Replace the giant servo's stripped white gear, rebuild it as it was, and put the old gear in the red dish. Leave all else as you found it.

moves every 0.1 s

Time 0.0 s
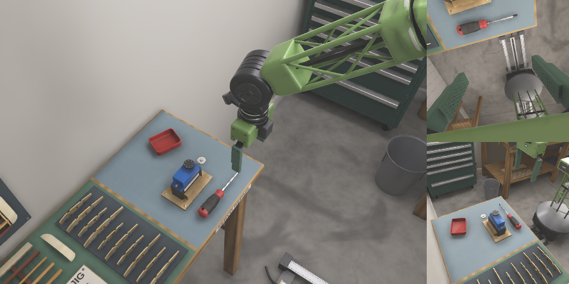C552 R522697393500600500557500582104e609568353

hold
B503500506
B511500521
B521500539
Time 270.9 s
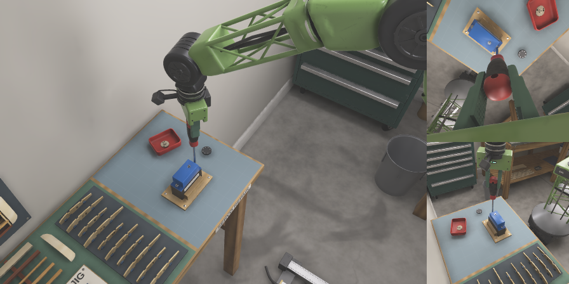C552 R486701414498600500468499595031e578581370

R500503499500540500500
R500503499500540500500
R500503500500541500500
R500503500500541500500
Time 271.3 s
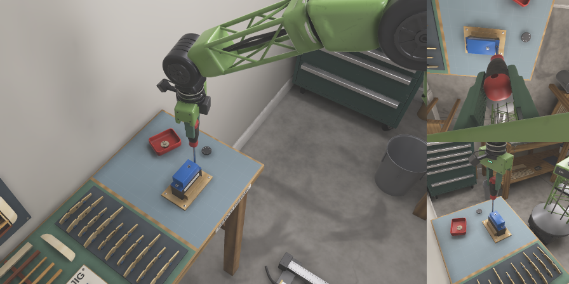C552 R486701413499600502534499594031e577581369

R500503500500541500500
R500503500500541500500
R500503500500541500500
R500503500500541500500
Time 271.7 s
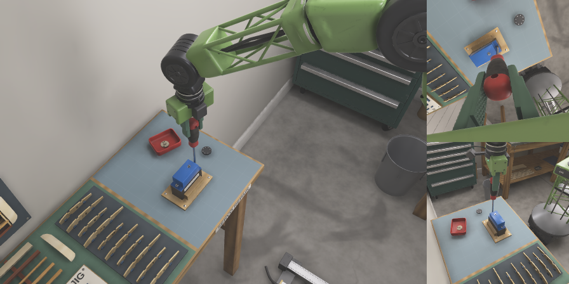C552 R486701413500600502581499559031e577581369

R500503500500542500500
R499503500500543500500
R499503500500543500500
R499503500500543500500
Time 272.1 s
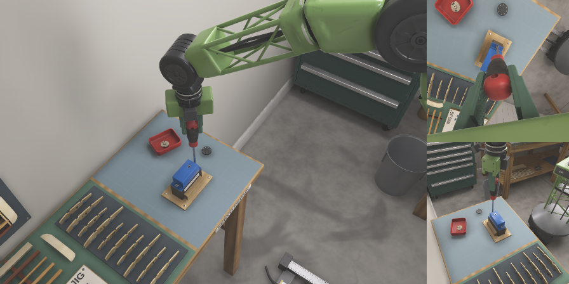C552 R486701413501600501600499502031e576582369

R500503500500544500500
R500503500500544500500
R500503501500544500500
R500503501500545500500
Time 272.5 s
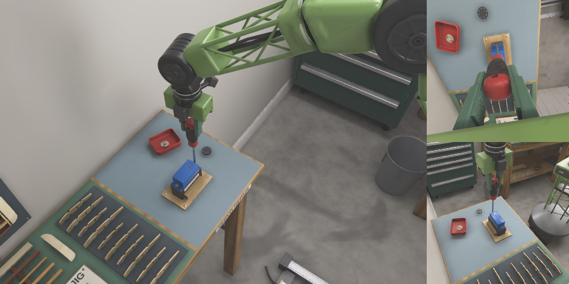C552 R486701413502600501587499451031e576582370

R500503501500545500500
R500503500500537500500
R500503500500521500500
hold
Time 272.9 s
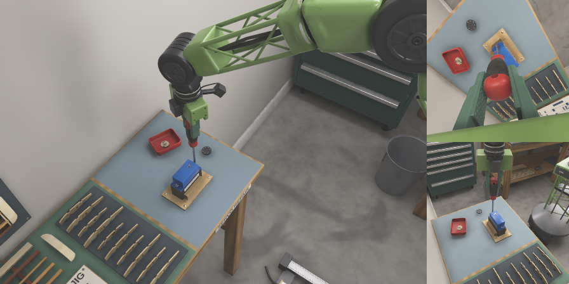C552 R485701413502600500550499414031e576582370

R500503500500505500500
hold
hold
R500498501
R500493501500502500500
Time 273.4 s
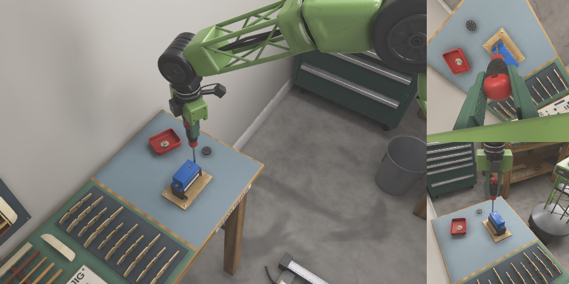C552 R485701413502600500549499413031e576582370

R501490500500497500500
R501487500500488500500
R501487500500476500500
R500490501500466500500
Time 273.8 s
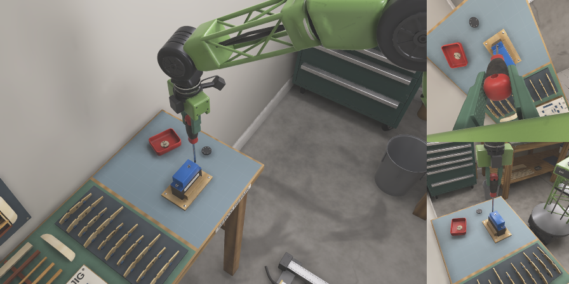C552 R486697413502600500565498424031e577581369

R501488501500462500500
R501488500500461500500
R501490499500461500500
R500491498500461500500
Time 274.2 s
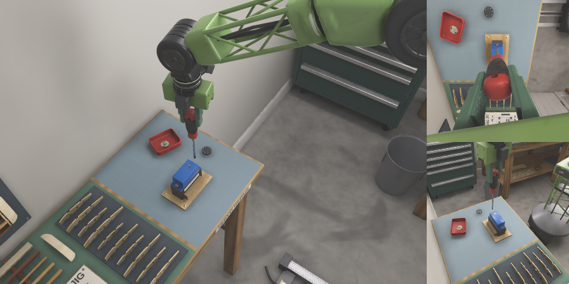C552 R486692413502600501596499473031e579579368

R499493497500460500500
R497495496500460500500
R496497494500461500500
R495499493500461500500
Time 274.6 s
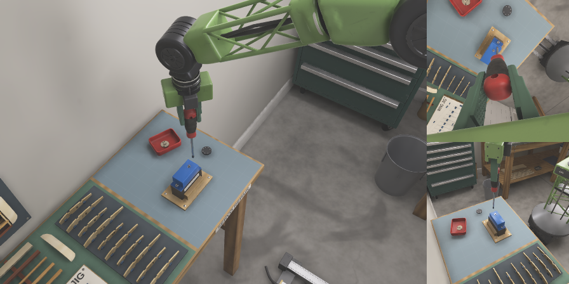C552 R485690412501600501597499525031e580578367

R494500492500461500500
R494500491500461500500
R494500491500461500500
R494500492500461500500
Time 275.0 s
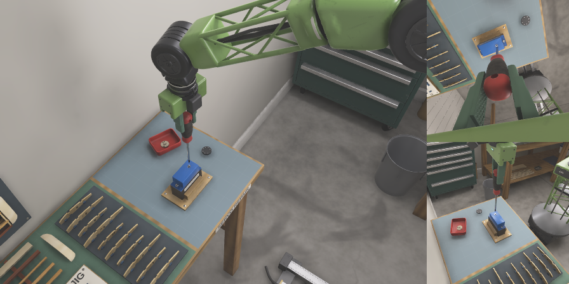C552 R482690408500600502561499579031e579578365

R495499492500461500500
R495499492500461500500
R494500492500461500500
R493500492500460500500
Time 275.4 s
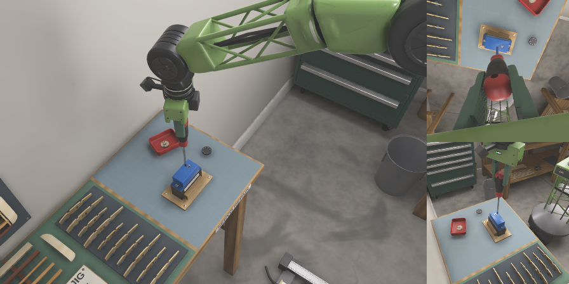C552 R480690404499600501506499600031e578578363

R493500492500460500500
R494500492500461500500
R494500492500461500500
R494500492500461500500
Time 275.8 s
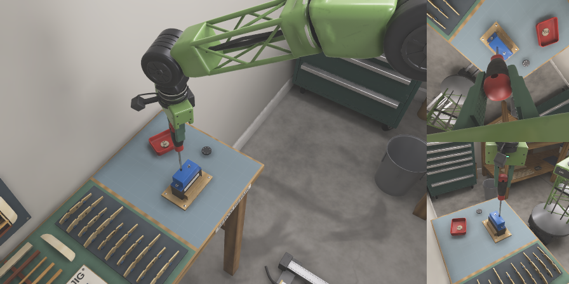C552 R477690401498600500448499586031e576579362

R494500492500461500500
R494500492500461500500
R494501492500461500500
R494502493500461500500
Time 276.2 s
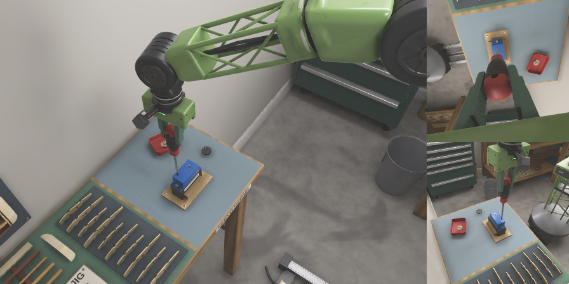C552 R474690397498600499409499542031e575580360

R496504496500461500500
R498505498500461500500
R499506499500460500500
R498507499500460500500
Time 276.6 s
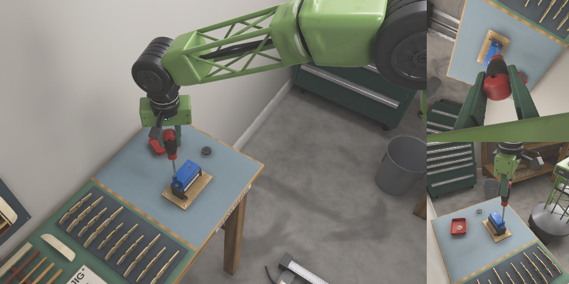C552 R473692396499600499401499484031e573581360

R499507499500461500500
R500506500500462500500
R501505501500463500500
R501504501500466500500
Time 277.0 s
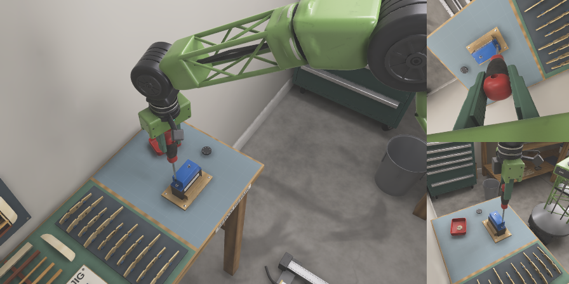C552 R473695396500600498427499432031e571583361

R500504500500475500500
R500505500500485500500
R500506500500493500500
R500506500
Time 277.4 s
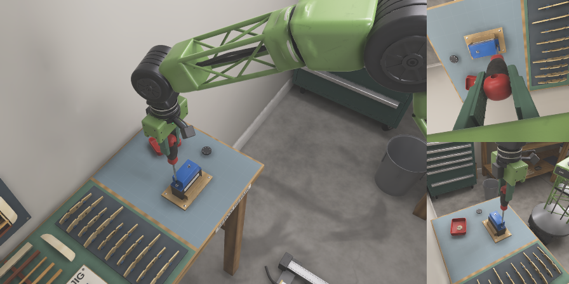C552 R473697396500600498446499416031e570583361

R500504500
hold
hold
hold
R500501500
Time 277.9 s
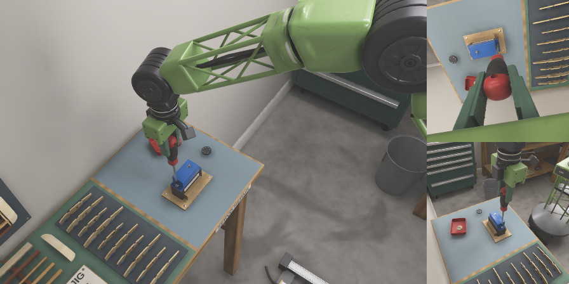C552 R473698396500600498447499415031e570584361

R500502500
R500505500
R500507500
R500505500
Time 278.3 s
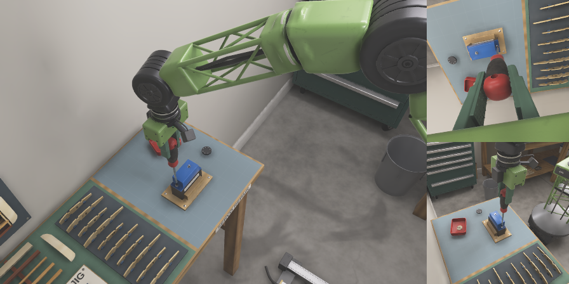C552 R473700396500600498447499415031e569584361

hold
hold
R500503500500517500500
R500503500500534500500
R501503500500541500500
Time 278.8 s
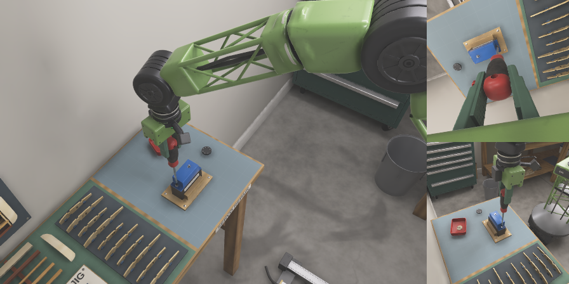C552 R473700396500600498428499431031e570584361

R501503500500541500500
R500503501499540500500
R500503501499540500500
R500503500500541500500
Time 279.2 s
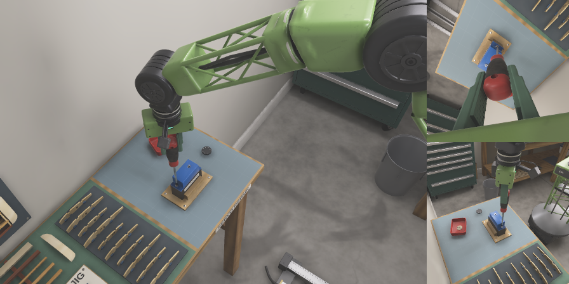C552 R473700396499600498401498484031e571584362

R500503499500541500500
R500503500500540500500
R500503500499540500500
R500503500500540500500
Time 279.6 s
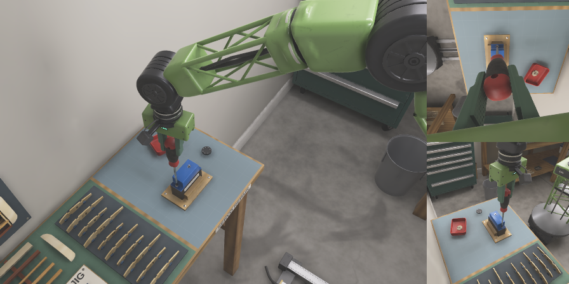C552 R474700396498600499407498536031e571583361

R500503500500540500500
R500503500500541500500
R500503500500541500500
R500503499500540500500
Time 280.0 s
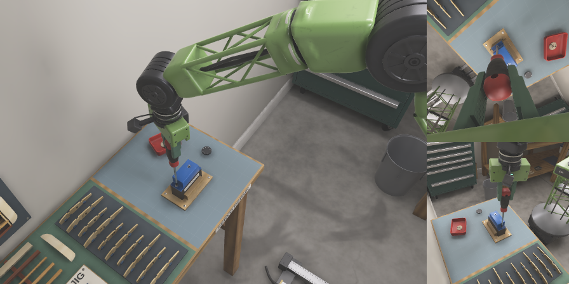C552 R474700396498600500451499587031e571583361

R500503499500540500500
R500503500500541500500
R500503500500541500500
R500503500500540500500
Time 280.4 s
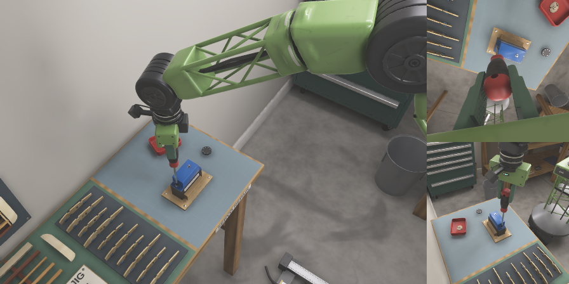C552 R474700396499600501509499600031e571583360

R500502499500540500500
R500502499500540500500
R500502500500540500500
R500502500500540500500
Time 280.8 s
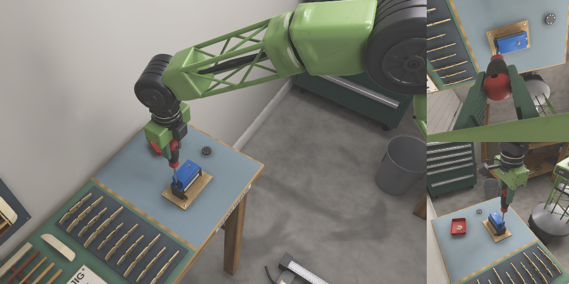C552 R474700395500600502563499577031e570583360

R500502500500541500500
R500502500500541500500
R500502500500540500500
R499502500500541500500
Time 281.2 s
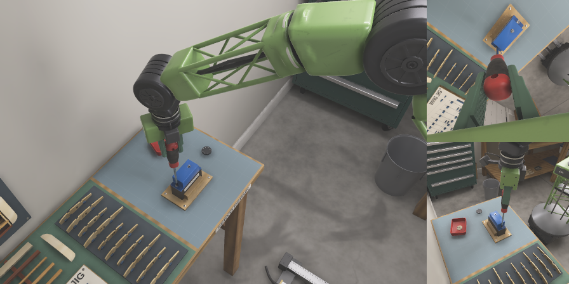C552 R474700395501600502596499528031e570584360

R499502500500542500500
R499502500500542500500
R500502500500542500500
R500502501500542500500
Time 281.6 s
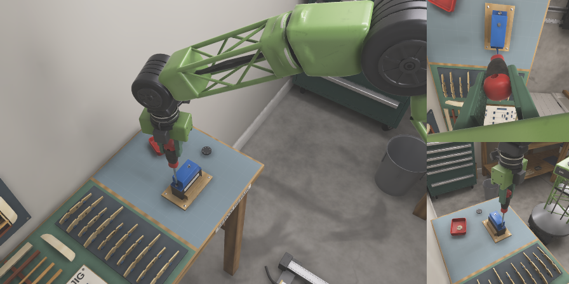C552 R473700395502600501594499466031e569584360

R500502501499541500500
R499502501500541500500
R499502500500542500500
R499502500500542500500
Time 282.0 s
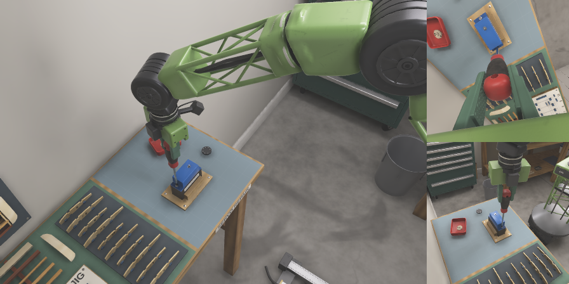C552 R473700395502600500556499417031e569585361

R500502501500542500500
R500502501500542500500
R500502501500542500500
R500502501500531500500
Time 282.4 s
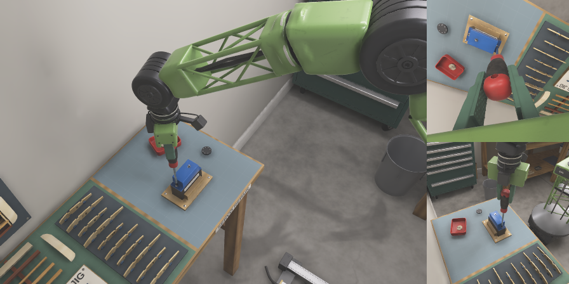C552 R473700396501600499497499400031e569585361

R500502500500514500500
hold
hold
hold
R500500500
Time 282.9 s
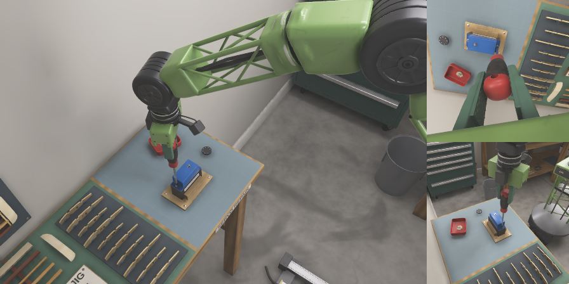C552 R473700396501600499485499401031e569584361

R500498500499498500500
R500498500500483500500
R500498499500468500500
R500499499500461500500
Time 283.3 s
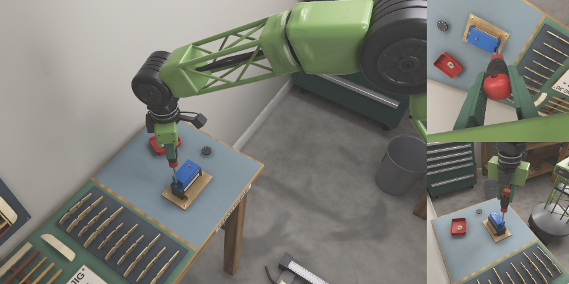C552 R473700395501600499517499401031e569584361

R500500500500459500500
R500500500500458500500
R500500499500459500500
R501500500500459500500
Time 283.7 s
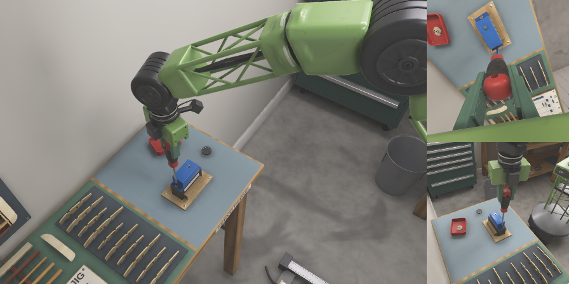C552 R473700395502600500566499425031e569584361

R501500500500459500500
R501500500500460500500
R500499500500460500500
R500499500500460500500
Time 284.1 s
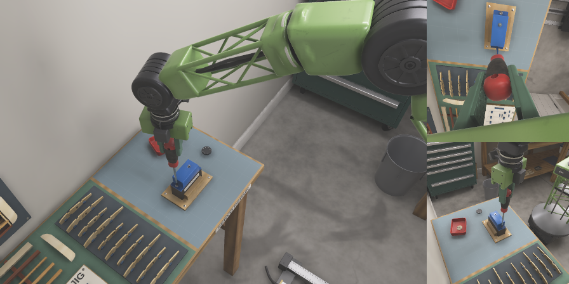C552 R473700395501600501599499484031e570584360

R501500500500460500500
R501500500500460500500
R501500501500460500500
R500500501500459500500
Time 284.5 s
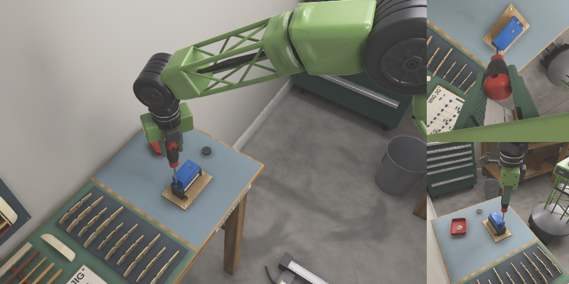C552 R474700395500600501590499544031e570583360

R500500500500459500500
R500500500501460500500
R501500501501460500500
R501500501500460500500
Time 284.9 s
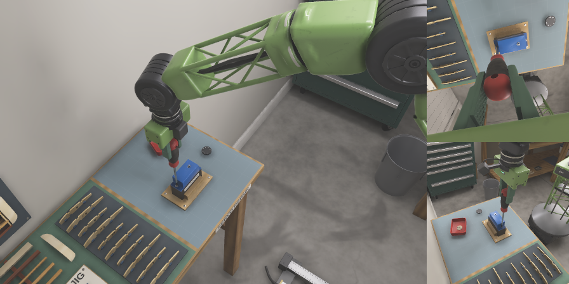C552 R474700396499600502548499588031e571583360

R500500501500460500500
R500500500500459500500
R500500500500459500500
R500499501500460500500
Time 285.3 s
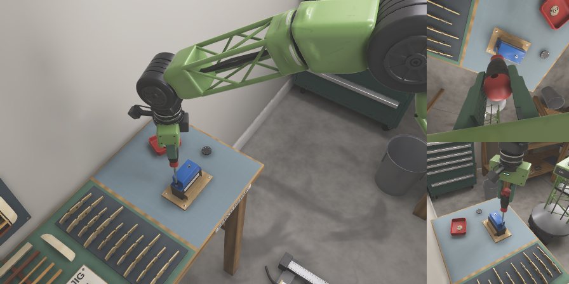C552 R474700396498600501489499599031e571583360

R500500501500460500500
R500500500500460500500
R499500500500460500500
R499500500500459500500
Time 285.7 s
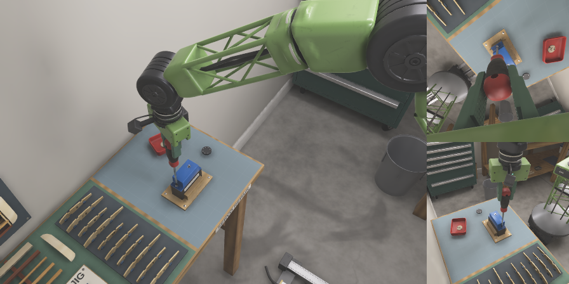C552 R474700396498600500434499575031e571583361

R500500500500459500500
R500499500500460500500
R499499500500460500500
R499500500500461500500
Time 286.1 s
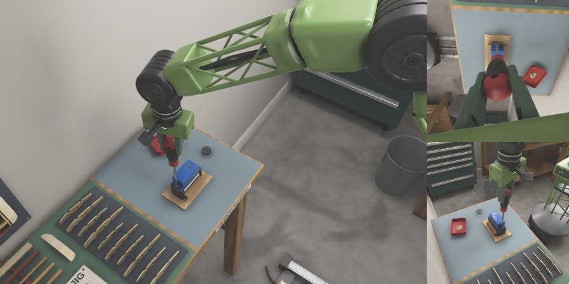C552 R473700396499600499403499524031e571583361

R499502500500475500500
R500504500500493501500
R500503500500514500500
R500502500500531500500
